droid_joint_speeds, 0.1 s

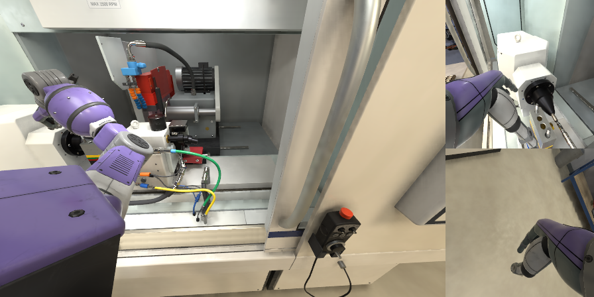R joints -26 11 12 86 -5 -51 33, 60 -372 640, -48 4 -88, 68 -62 -39, 13, tips 14 27 125, 15 67 125, 6 43 74, -10 40 66. L joints 72 48 64 73 -50 -79 34, 145 835 1233, 34 32 -88, 65 -76 -3, 69, tips 15 10 124, 15 -104 124, 7 -43 74, -10 -40 66. Torso joints 539. Base. Head 37 31. Camera 75 54 1457, 68 52 -52, 60 -80 0

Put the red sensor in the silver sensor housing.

[-0.04, 0.00, 0.01, 0.01, 0.01, 0.05, 0.00, 0.87, 0.000, 0.000, 0.000, 0.000, 0.000, 0.000, 0.000, 0.000, 0.000, 0.000, 0.000, 0.000, 0.00, 0.02, 0.04, 0.07, 0.03, -0.02, -0.08, 0.28, 0.000, 0.000, 0.000, 0.000, 0.000, 0.000, 0.000, 0.000, 0.000, 0.000, 0.000, 0.000, 0.000, -0.027, -0.005, 0.06, 0.00, 0.00]
